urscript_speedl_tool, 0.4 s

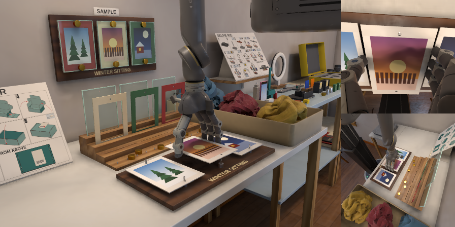R 73 332 885, 1 100 1, 72 -2 69, 136, tips 0 -81 176, 30 79 178, 0 79 178, -30 79 178. Camera 401, -1 25 97, 100 3 0

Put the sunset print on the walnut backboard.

speedl(in_tool([0.004, -0.001, 0.032, 0.02, -0.03, 0.02]), a=5)
rq_move(53)
set_thumb([0.000, 0.000, 0.000])
set_index([0.000, 0.000, 0.000])
set_middle([0.000, 0.000, 0.000])
set_ring([0.000, 0.000, 0.000])
